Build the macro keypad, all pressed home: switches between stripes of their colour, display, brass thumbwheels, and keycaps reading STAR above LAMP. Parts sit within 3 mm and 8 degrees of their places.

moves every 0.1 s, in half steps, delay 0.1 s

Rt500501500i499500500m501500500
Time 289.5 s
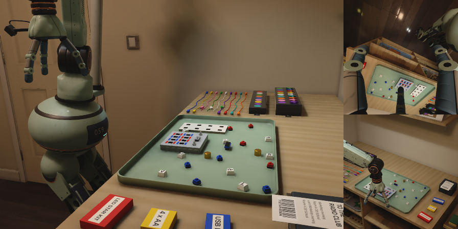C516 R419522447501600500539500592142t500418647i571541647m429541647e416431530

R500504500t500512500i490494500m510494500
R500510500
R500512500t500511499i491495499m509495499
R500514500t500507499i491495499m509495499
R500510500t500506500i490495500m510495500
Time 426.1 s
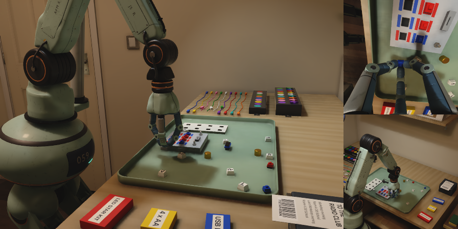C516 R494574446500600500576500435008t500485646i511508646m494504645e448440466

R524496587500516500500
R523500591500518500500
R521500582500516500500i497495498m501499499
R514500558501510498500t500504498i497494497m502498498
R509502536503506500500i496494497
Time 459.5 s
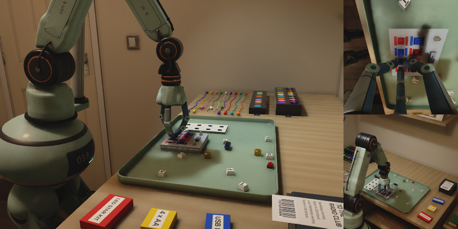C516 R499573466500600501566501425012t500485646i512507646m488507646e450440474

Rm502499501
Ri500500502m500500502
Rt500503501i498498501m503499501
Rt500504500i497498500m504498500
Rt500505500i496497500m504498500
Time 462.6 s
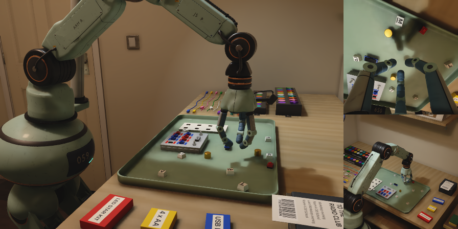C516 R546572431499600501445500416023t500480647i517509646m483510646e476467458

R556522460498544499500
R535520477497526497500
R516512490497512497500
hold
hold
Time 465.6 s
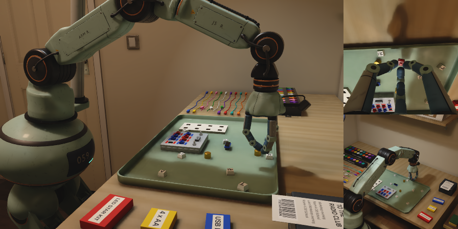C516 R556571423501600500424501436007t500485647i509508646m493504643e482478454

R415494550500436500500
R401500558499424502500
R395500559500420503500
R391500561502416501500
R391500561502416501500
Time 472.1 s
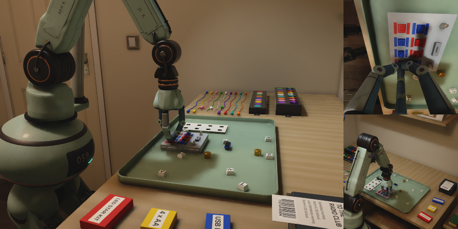C516 R497575460500600500567500426000t500495647i505504647m493504647e450440472

R504482498510504498500t500507496m510494494
R521488494519516495500t500502497i496497496m504497496
R543494491531530494500t500491499i506503499m495503499
R570498485541548497500t500485500i513507500m488507500
R593500481546564501500t500485500i513507500m488507500
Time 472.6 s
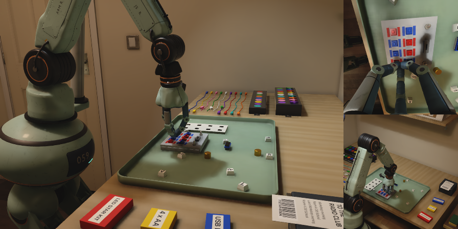C516 R502572459504599514557509418000t500492646i507504646m493504646e450440469

R609502478549574509500
R613504479551574516500t500496500i505503500m495503500
R605512480549566519500
R588522481544556518500
R563524487534540515500
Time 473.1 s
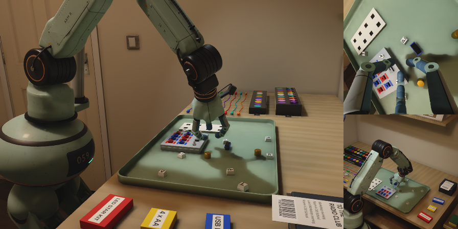C516 R530572454516585550496551414029t500477647i519511647m481511646e466458454

R536518494520522511500
R517510498509510505500
hold
R500502500500502500500
hold
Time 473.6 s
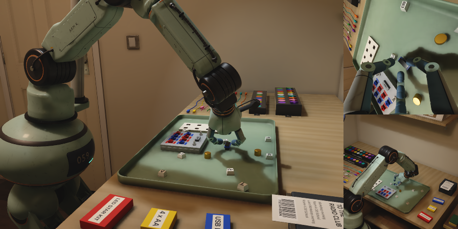C516 R540576453521577561475564427030t500477647i520511647m480512646e473469448

R499500502
hold
hold
hold
R498502499500498500500
R498508499500496500500
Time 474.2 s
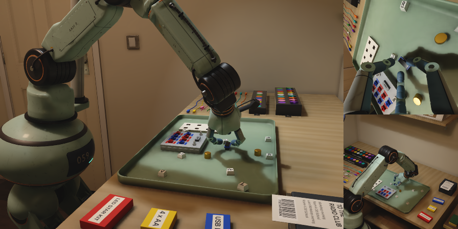C516 R540576453521577561475564428030t500477647i520511647m480512646e473468448

R500512497500496500500
R500512500
R500510500
R500510500
R500512500
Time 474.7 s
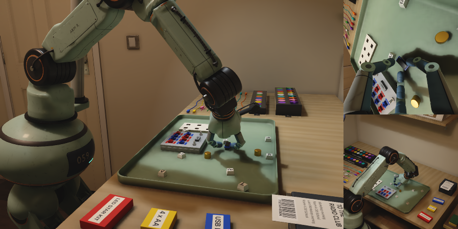C516 R540579453520577561477564427030t500477647i520511647m480512646e474471447

R500512500
R500510500
R500510500
R500498500m500501501
hold
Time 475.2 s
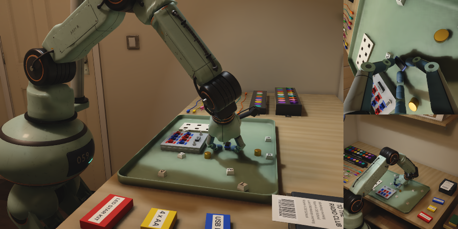C516 R540581452520577561477564427029t500477647i520509646m480510646e475472447

hold
hold
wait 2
R502502501t500505500i496498500m505498500
R503502503501500498500
Rt500505500i496498500m505498500
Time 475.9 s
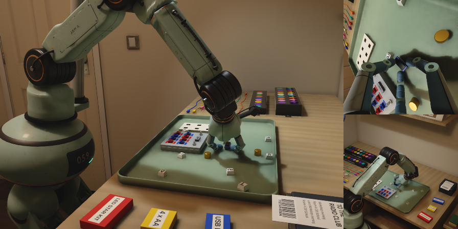C516 R540581453520577561477564427026t500479647i518511647m482510647e474472447

Rt500505500i496498500m504497500
R500496500t500502499i498499499m503498499
R500490500t500505498i494496497m507496497
R497484500i494496496m507496496
R496480502t500504498i493496497m507496496
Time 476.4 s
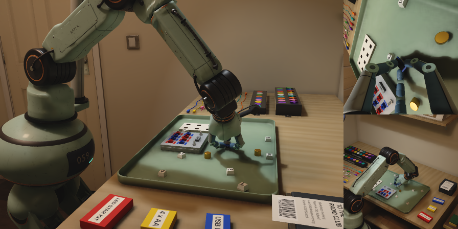C516 R540579453520576561477565427015t500486646i515507646m486507646e474471447

R485476506
R468474510500502500500m506499498
R448476517
R431478521502502501500
R427488523
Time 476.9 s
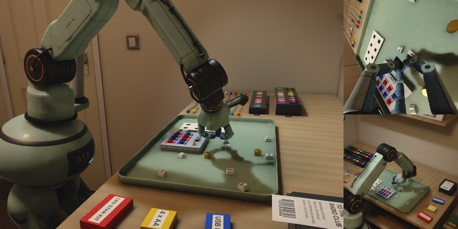C516 R531573456521576561476565428012t500488644i514506645m486505646e469463449

R435498522
R453504516
R471508510500500500500
R486508504
hold
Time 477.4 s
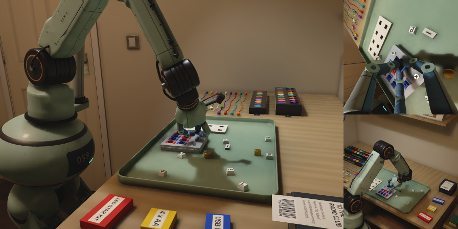C516 R518573460522576561475565428012t500488644i514506645m486505646e462455452

R500500500
hold
hold
R500500497499502502500
R501502496
R501504496
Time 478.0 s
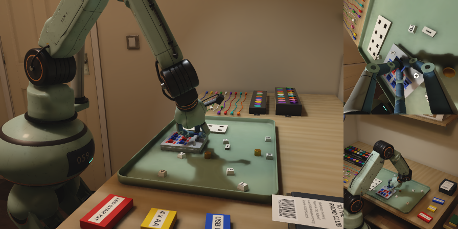C516 R518573460522577561474564428012t500488644i514506645m486505646e462455452

R501506498
R500506500
R500508500
R500508500
R500508500
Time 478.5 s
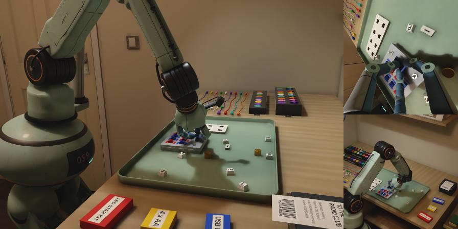C516 R518575460522577561474564428012t500488644i514506645m486505646e463456451

R500510500
R500514500i494500498
R500516500
R502518501i494502499
R502520501t500505499i495502499m504501499
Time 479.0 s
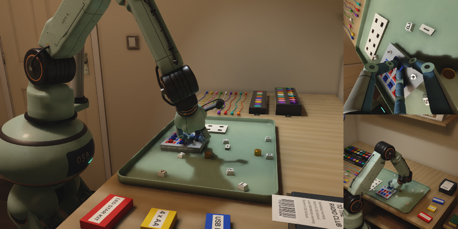C516 R517576460522576561475565428013t500484645i513505645m487504645e464457450

R502520501t500505499i495499498m505499498
R502520501
hold
hold
R502522504
R502524504
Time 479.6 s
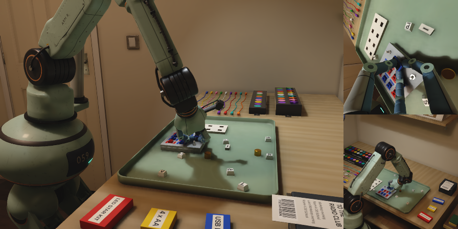C516 R517577459522576561475565429013t500482646i512504645m488504645e464458450

R502526504
R502528504
R502528504
hold
hold
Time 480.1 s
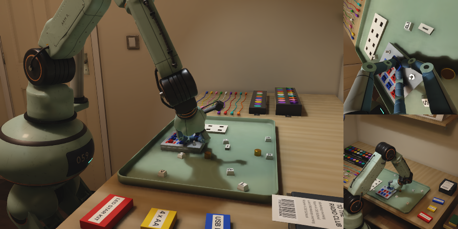C516 R517577459523575562475566429013t500480646i512503644m488502644e464458449

R503530505
R503532505
R502534507
R502534507
hold
R504534508
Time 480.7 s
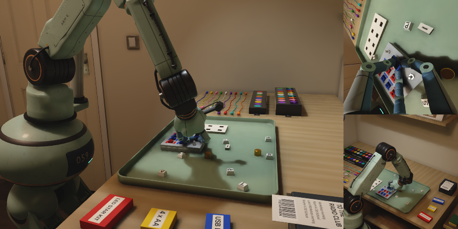C516 R517578459523575562475566429014t500479646i512502644m488501644e465459449

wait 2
R504512508
R504492508
R502484507
R500484503
R500484500
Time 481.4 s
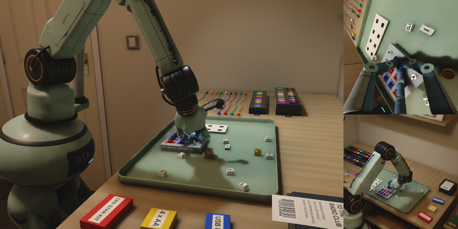C516 R518576460522576561474565428011t500484646i511506645m489506645e463457450

R500486500499500502500i497497498m504497498
R500492500
hold
Rt500503499i501499501m500498500
hold
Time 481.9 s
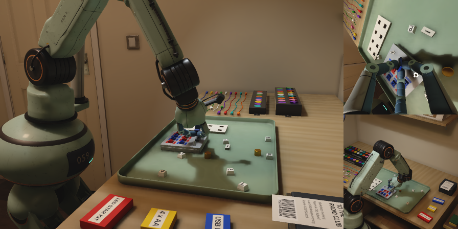C516 R518573460521577560474564428007t500485646i509505644m491506644e462455452

hold
R500500500503500500500t500504499
R500500500508500499500
R502502501517502498500
R502504501524502496500
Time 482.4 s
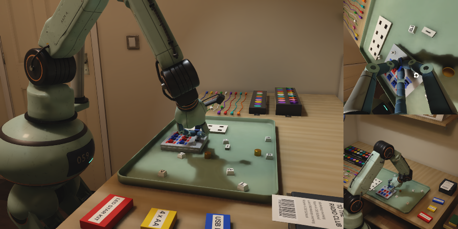C516 R518572460522575563474566430008t500485646i510506645m491506645e462456451

R500506500527502496500
R499510502525502495500i500499500m500497500
R500508503518500497500
R500506503511500499500
R500504500506500499500t500503499i501499500
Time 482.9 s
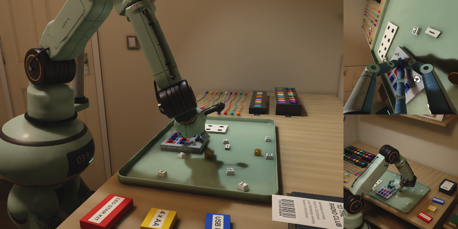C516 R518574461525559577476580446008t500485647i510506645m490506645e466464444

Rt500502499m499498500
R500500500i502500501m499499500
Rt500502499m498500500
Ri503500501
Rt500501499
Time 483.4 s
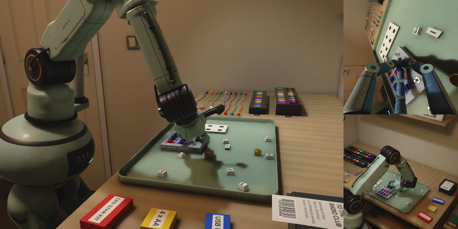C516 R518574461525557578476582448010t500485647i510506645m490506645e467465443

Rt500503499i500499500m501499500
Ri497498499m503498499
R500500500500502500500t500504498i495498497m504497498
R500500500500504500500
R501500498500506500500t500503499i498499499m502498499
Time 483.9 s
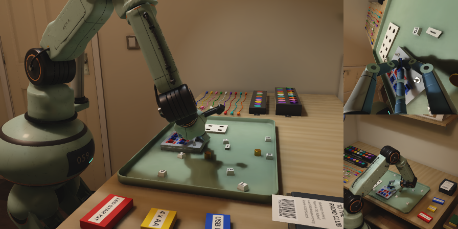C516 R518574461526557578476582448010t500486646i511506646m490506645e467465443

R500502500i498498499m503498499
R500504500500502500500t500504499i497497499m504497498
R500504500i496497498
R500504500t500503499i498498499m502498499
Ri499499499m501499499
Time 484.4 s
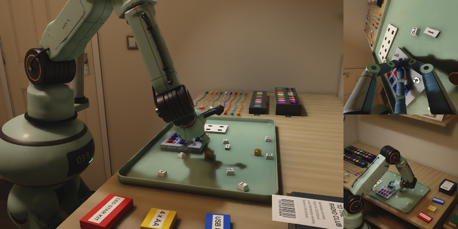C516 R518574461528557577474582448009t500486647i510506645m490505645e466465443

R500502500t500502499m501499500
R500504500t500501499i500499500m500499500
Ri500499500
Ri500500501m500500499
Rt500501500
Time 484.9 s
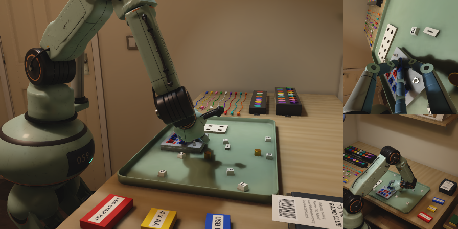C516 R518575461528557577474582448010t500485646i511506646m489506646e467465442

Ri499500500
Rt500502500i498499499m501499500
Ri499499499m500500501
R500502500t500501499
Ri500500499m500501500
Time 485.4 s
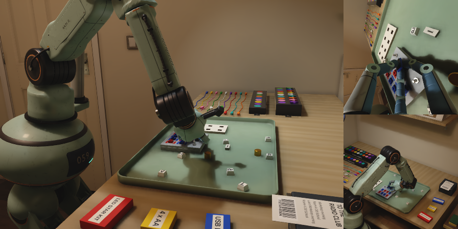C516 R518575461528557577474582448010t500485647i511507646m489506646e467465442

Rt500501500i501500500
R500502500499500502500t500499500i501501500m499500499
R500500500496500502500t500498501i502501501m498501500
Rt500499500i501501500m499500500
R500500503494500501500t500497500i503502500m497502500
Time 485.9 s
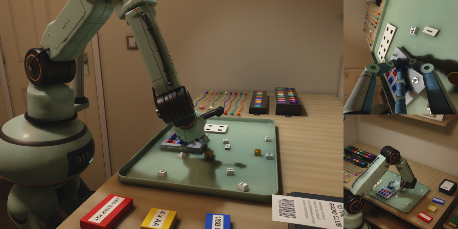C516 R518575460528559576474581447013t500484647i512507646m488507645e466465443

R500500503493500502500m498501500
R502500501492500504500
R500500500492500504500t500497500i503502501m497501501
R500498500490500502500t500498500m497502501
R502498501490500502500
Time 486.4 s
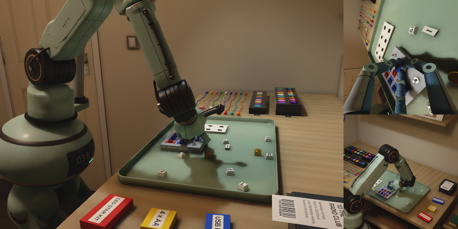C516 R518576461526564572472577443019t500481647i515509646m486508646e466462445

R500498503492500504500
R500498500493500502500i501500500m499501500
R500498500496500502500
hold
Rm499500500
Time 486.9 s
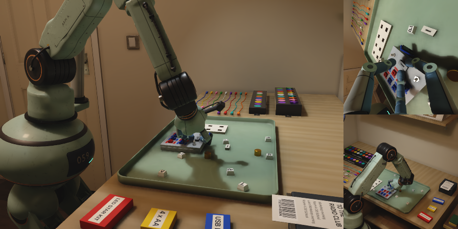C516 R518575461525569568470572437024t500479647i517510647m483510646e465459448

hold
hold
hold
hold
R500494500
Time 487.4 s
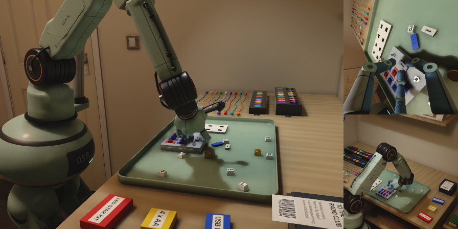C516 R518575461525569568470572437024t500479647i517510647m482510646e465459448

R500488500
R500490500494500501500
R502496501486496501500
R505498504473486496500
R507498504459472490500
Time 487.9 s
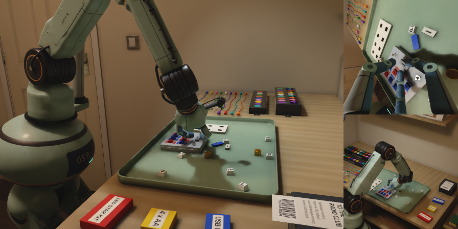C516 R518574461523574563472567431024t500479647i517510647m482510646e463457450

R512496505447450483500
R517494504440430479500
R520496504437414482500
R520500504440406487500
R522500502449402492500
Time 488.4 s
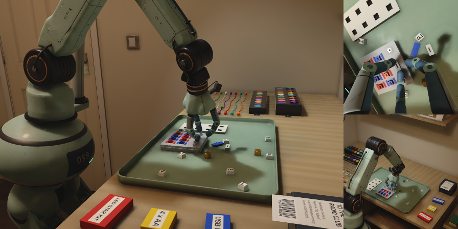C516 R522573461509596527532523408024t500479647i517510647m482510646e461450463

R520500501456398497500
R520500501469400500500
R520500501482400500500
R518500500492398501500
R517500498497400500500
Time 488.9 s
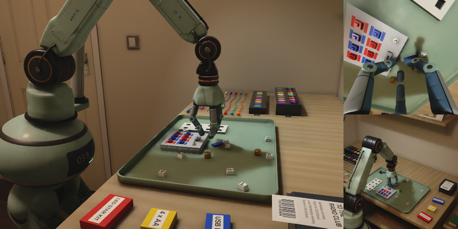C516 R528573461501600500596500473024t500479647i517510647m482510646e465451471

R514506499499410502500
R514508499499422502500
R510508500500444500500
R506506499500466500500
R503504500500484500500
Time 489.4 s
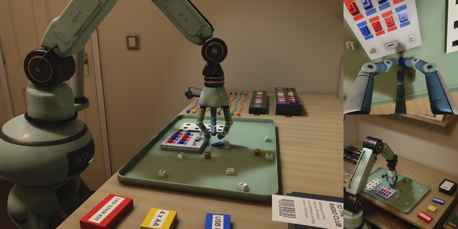C516 R531575460500600500591500542024t500479647i517510647m482510646e468453472

hold
hold
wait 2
R500512500
R501522498
R501526498
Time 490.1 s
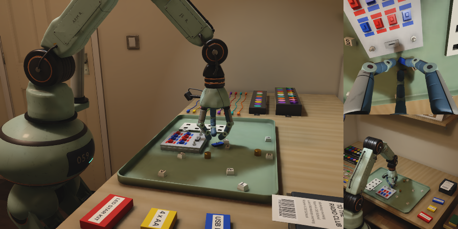C516 R531576460500600500589500546024t500479647i517510647m482510646e469454471

R501524498
R500518500
R500510500t500506500i496498500m504498500
hold
Ri496498500m504498500
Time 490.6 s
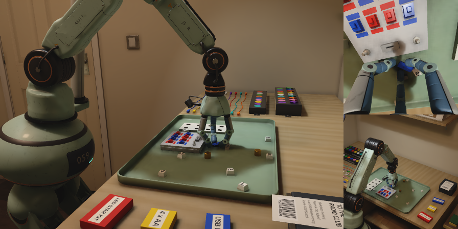C516 R532582460500600500589500546023t500480647i517510647m483510646e471457471

Rt500503499i497498499m503499499
Rt500505497i493496496m506497496
Rt500500499i498499500m502499500
Rt500499500m502499500
Rt500501500i497499499m502499500
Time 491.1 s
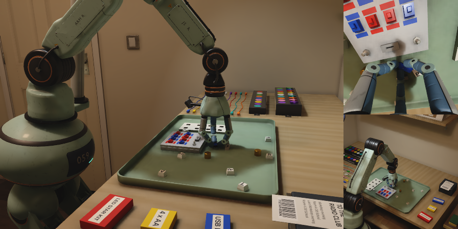C516 R532582460500600500589500546014t500486646i514507646m486508646e471457471

Rt500505498i493496496m507497496
R500498500
R500494500t500505498i493497496
R500488500m505498498
R500484500m505498498
R502480501t500495503i501503502m500502502
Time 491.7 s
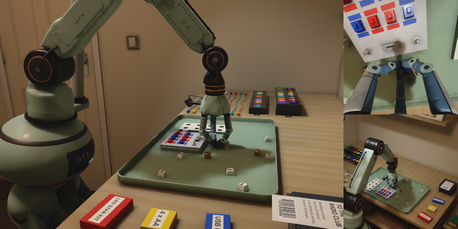C516 R532580460500600500589500546008t500491644i512505645m488506645e471456471

R503480503500504500500t500494503
R503488503t500495502i502503502
Ri501501501
hold
hold
